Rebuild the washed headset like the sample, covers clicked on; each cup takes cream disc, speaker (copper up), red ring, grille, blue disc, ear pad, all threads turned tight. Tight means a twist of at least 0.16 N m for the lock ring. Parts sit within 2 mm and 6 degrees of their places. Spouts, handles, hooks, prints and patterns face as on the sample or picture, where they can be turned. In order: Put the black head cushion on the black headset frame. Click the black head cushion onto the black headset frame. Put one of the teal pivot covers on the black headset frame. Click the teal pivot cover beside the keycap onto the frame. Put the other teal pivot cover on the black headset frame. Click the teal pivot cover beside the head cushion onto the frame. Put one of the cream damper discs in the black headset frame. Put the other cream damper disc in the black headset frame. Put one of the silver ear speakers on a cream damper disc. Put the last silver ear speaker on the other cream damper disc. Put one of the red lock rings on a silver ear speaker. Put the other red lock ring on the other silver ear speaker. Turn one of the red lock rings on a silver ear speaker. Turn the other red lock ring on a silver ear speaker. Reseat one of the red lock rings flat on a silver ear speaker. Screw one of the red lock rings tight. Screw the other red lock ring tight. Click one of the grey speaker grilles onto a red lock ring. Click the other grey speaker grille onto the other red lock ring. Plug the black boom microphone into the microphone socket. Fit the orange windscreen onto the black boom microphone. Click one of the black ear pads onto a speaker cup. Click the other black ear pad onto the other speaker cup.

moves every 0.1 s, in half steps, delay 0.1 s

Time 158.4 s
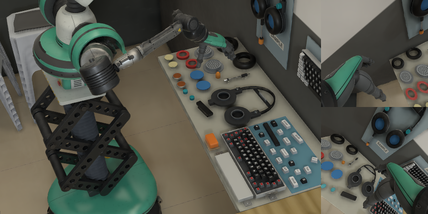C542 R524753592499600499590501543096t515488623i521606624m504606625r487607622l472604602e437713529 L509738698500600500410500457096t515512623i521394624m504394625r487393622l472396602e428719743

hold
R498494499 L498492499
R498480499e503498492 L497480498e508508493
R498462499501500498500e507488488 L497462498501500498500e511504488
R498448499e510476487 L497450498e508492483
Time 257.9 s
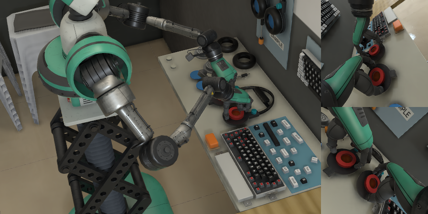C542 R542805578500600499575500566064t515507624i524586626m507586625r490540564l478539556e477760492 L533802605499600501427498568064t515493625i524414625m506414625r490459563l478460556e452753675

R501498498500396500500r500500502e541452489 L501500498500396500500r500500502
R501498498503396500500l500500501 L500500500501396498500r500500502l500500502
R502498501503396500500 L500500500501394498500
R499498502500390500500l500501501 L500500500501390498500r500501501
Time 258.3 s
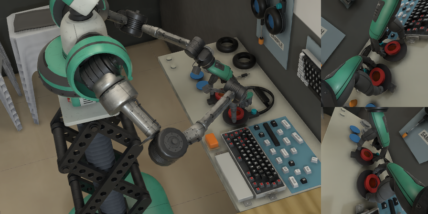C542 R543805577500600500520500598063t515508624i524586626m506586625r490540565l479538558e483754492 L533802605499600500401499511064t515493625i524414625m506414625r490459565l478460558e450759671

R499498502500388500500 L502502501502386501500l500501501
R499500502500402500500l500501501 L499504502502402501500l501501501
R498502503500422500500t500503500i500497500m500497500 L497506500503422502500t500498500i500503500m500503500l501501501
R499504502500436497500t500505500i500495500m500495500 L497506500504436501500t500495500i500505500m500505500
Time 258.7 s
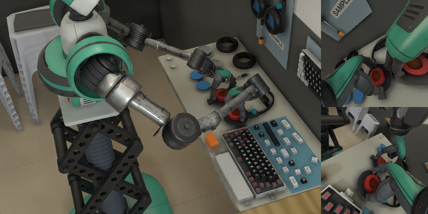C542 R543805577500600500450500587063t515508624i524586626m506586625r490540566l479539559e493752505 L534803605500600498419499442063t515493625i523415625m506414625r490460566l479461559e453765654

R499504502500448497500m500495500 L497504498506446499500i500505500m500505500
R498502499500468497500t500504500i500495500m500495500 L497502498503468500500t500496500i500505500m500505500
R498502499t500499500i500495500m500495500 Lt500496500i501500500m500505500
Ri500499500m500495500 L499502502i500501500m500501500
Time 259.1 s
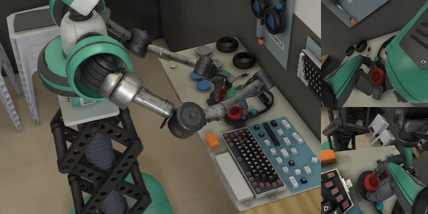C542 R543805578501600501426500567053t515512624i524581625m506579625r490540566l479539559e498750514 L533804605500600499441500419054t515489625i524420625m506420625r490460566l479461559e456765643

Rt500501500m500499500 Lt501488499i499505500m500504499r500499498l500500498
Rt501510499i499496499m500497499r500500499l500500499 Lt502480497i499509499m500508498r500500497
Rt501519498i499492499m500493498r500500497l500500497 Lt502478497i499510499m500509498l501500497
R501502498498504499500t501522497i499489499m500490498l501500497 L502500501500504500500t502477496i499512498m500511498r500500497e504496508
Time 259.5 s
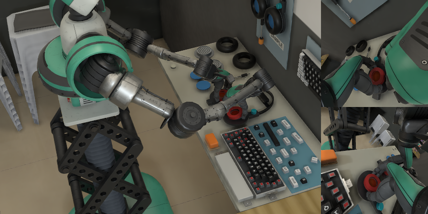C542 R542805578501600501426500567050t515514624i523580625m506578625r490540565l479539558e497750514 L533804605500600500441500420051t515487624i524421625m506421625r490460564l479461557e456765643

R503500500500526500500i499489499m500490497r500500497 L502500501500524500500r500500497l501500498e498498529
R503500500500552500500t501520497i499486499m500487497r500500497l501501498 L502500501500550500500r500500497l500500498
R503500500500580500500l500500498 L503500500499578502500t501477496r500500497l500500498
R503500500500598500500r500500497l500500498 L501500498499598502500
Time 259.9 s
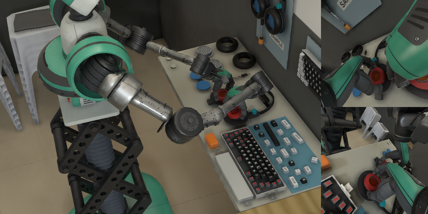C542 R543805578501600500452501588047t515515624i524579626m507577625r491540561l479540555e493752507 L534804605500600500418500443051t516487624i524421625m506422625r491460560l479461554e454765653

R503502500500610500500i499488498r500500497l500500498e450506417 L501500498499610502500r500499497l500499498e475480596
R503502500500614500500 L500500500499614502500
R502502501502616501500r499501498l500501498e437534457 L500500500499616502500
R499502502503616500500t503519496i499488498m499489497e422572496 L500502500499618502500t500477496r499499499l500499499
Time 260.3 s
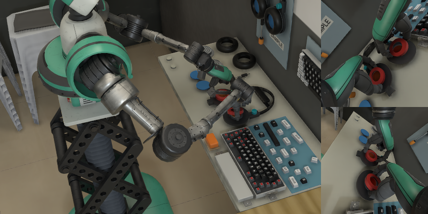C542 R543805577501600498519502598039t513520624i524575625m507573624r491540558l479540553e486753495 L534804605500600501400500509051t516486624i524421625m506421625r491459558l479460553e450761667

R500504500503614500500e431574518 L500502500496612502500
R500504500500608500500t505516497r500501499l500501499 L500502500496604502500
R500506500500604500500t505516497m500492498 L502502501498602503500r500499499l500499499
R500506500500604500500 L502502501500602503500
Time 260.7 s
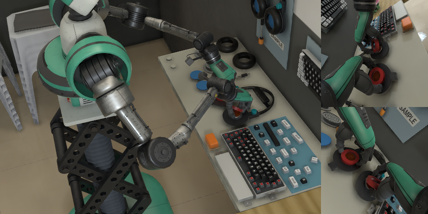C542 R543805578500600498587501549030t509524623i524568624m506569624r490541557l478541551e472768499 L534804605500600501443500582051t515487624i524421625m506421625r490458557l478459552e454751675

R499508502500596500500t507516497r500501499 L501500498499594502500
R498506503500566500500 L500500497499566502500
R498506506499538502500 L500500497499538502500
R498506506499526502500 L498500496500526503500
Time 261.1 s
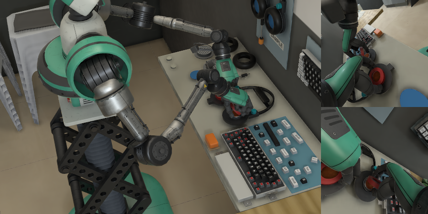C542 R544805577500600498600500502024t504527622i524566623m506566623r490542556l478542551e470774510 L534804605500600500488500599051t515488624i524422625m506422625r490458556l478458551e461749668

R498506506499524502500 L499500494502522501500
R498506506500522503500 L499500494500522500500
R498506506500522503500 L499500494500522500500
R500500500500496500500 L500500500500496500500
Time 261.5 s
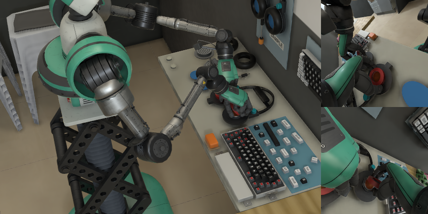C542 R543805577500600498599500488021t503529622i524566623m506565623r490542556l478542551e470775513 L534804605500600500502500600051t515488624i524423625m506423625r490458556l478458551e463748665

R502500501500488500500
hold
Rr500501500
hold
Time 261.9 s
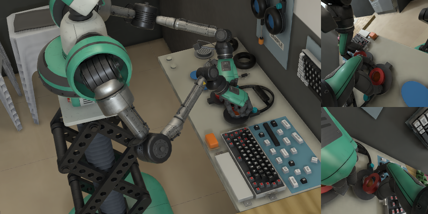C542 R544804576500600498600500492020t507531622i524568624m506563622r490542556l478542551e470775512 L534804606500600500498500600051t514488624i524423625m506423625r490458556l478458551e462748666

hold
R499500504t508505499i499497500m500502501r500499502l500499501 L501500496
R499498504t508498501i500500501m500505502r500499504l501498503
Rt508493502i500502501m500507503r500498508l501498507
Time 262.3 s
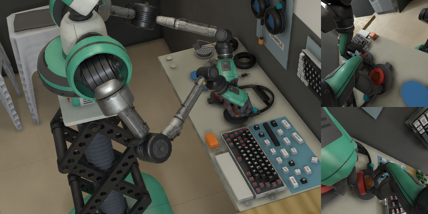C542 R544804576500600498600500492020t507531622i524568624m506564623r490542557l478541552e470775512 L534804606500600500498500600051t514488624i524423625m506423625r490458556l478458551e462748666

Rt508492502
R499500502t505494501
Rt501497501r500500502l500500502
Rt500499500r500500502
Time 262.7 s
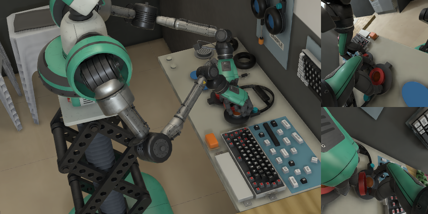C542 R544804577500600498600500492032t516523624i524571625m506570625r490541564l479539558e470775513 L534804605500600500498500600051t514488624i524423625m506423625r490458556l478458551e462748665

Rt499501500
R500494500 L500500500
R501482498504498501500
R500476500519486505500t500494500i500506500m500507500
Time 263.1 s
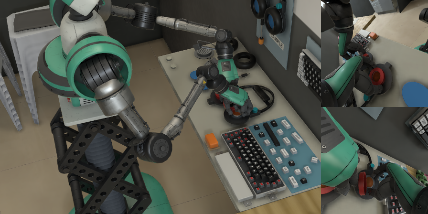C542 R544803577500600498600500492032t515523624i524571625m506570625r490541566l479539559e470775513 L534804605500600500498500600051t514488624i524423625m506423625r490458556l478458551e462748665

R496480502541472509500t500488500i500512500m500512500
R494486505557462511500t500484500i500516500m500516500
R495486506564458511500i500511500
R497486508564456511500
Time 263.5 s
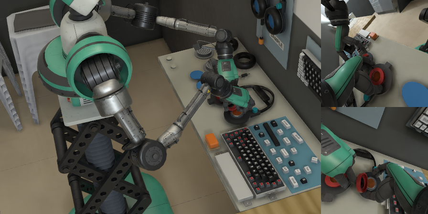C542 R542799580488594533598506518062t515509624i524586625m506586625r490541566l479539559e464774503 L534804605500600500498500600051t515488624i524422625m506423625r490458556l478458551e462748665

R497488508566458512500
R500490507557466511500
R501492506541476506500 Lt503475496m500508498r500499499
R502494504523486503500
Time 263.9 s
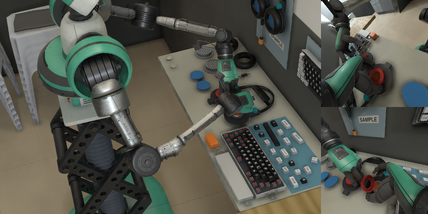C542 R541796582470574560590501543066t515506624i524587625m506588625r490541566l479539559e462773499 L534804605500600500498500600051t515488624i524422625m506423625r490458556l478458551e462748665

R499498502
hold
hold
hold
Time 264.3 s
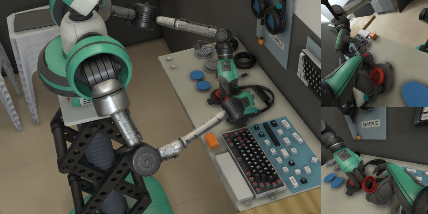C542 R541796582468571562589500545066t515506624i524587625m506588625r490541566l479539559e462773499 L534804605500600500498500600051t515487624i524422625m506422625r490457556l478458551e462748665

hold
R497510500517508508500
R493518502528514513500
R490520507522512511500
R493514512
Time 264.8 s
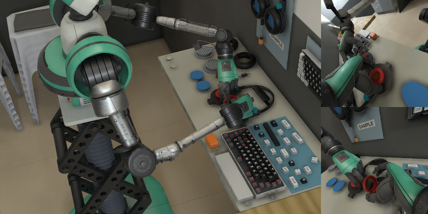C542 R540798583469562572592500540066t515506624i524587625m506588625r490541566l479539559e459775501 L534804605500600500498500600051t515487624i524422625m506422625r490457556l478458551e462748665

R496510512502502501500
R497506508t500504500i500497500m500497500
Rt500507500i500495500m500495500
Ri500495500m500495500
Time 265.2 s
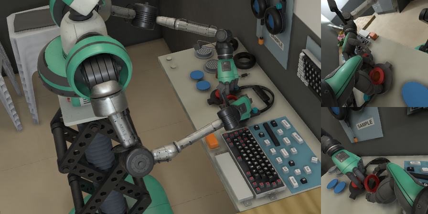C542 R539800585469560574592501538063t515508624i524586625m506586625r490541566l479539559e457777502 L534804605500600500498500600051t515487624i524422625m506422625r490457556l478458551e462748665

Rt500505500i500495500m500495500
Rt500504500i500495500m500495500
Rt500499500i500499500m500495500
Rt500502500i500499500m500499500
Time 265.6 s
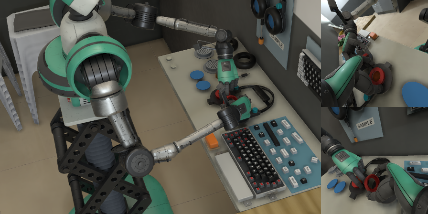C542 R539800585469560574592501538053t515512624i524581625m506581625r490541566l479539559e457777502 L534804605500600500498500600051t515487624i524422625m506422625r490457556l478458551e462748665

Rt500508500i500498500m500499500r500500498l500500499
Rt500511499i500496499m500498499r500500497l501500497
Rt500509499i499496500
Rt501509499i499494500m500495499r500500497l501500497 Lt501476496m500509498
Rr500500497
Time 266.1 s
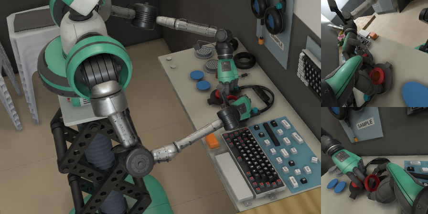C542 R539800585469560574592501538052t515514624i524581625m506581625r490540563l479539557e457777502 L534804605500600500498500600051t515487624i524422625m506422625r490457556l478458551e462748665

Rl500500498
Rr500500497l500500498
hold
Rt500509499r499500497l500501498
hold
R500498500
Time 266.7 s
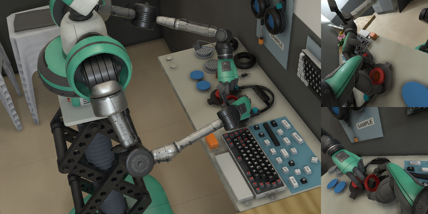C542 R539800585469560574592501538052t515513624i524581626m506580625r490540558l479540553e457777502 L534804605500600500498500600051t515487624i524422625m506422625r490457556l478458551e462748665

R503488492r500501499l500501499
R509476484500500503500 Lt501482498i499508500m500507499
R510470483504504511500 Lt500494500i500503500m500502500
R511470488509512524500i500495499r500501499l500501499 Lt500501500i500499500m500499500
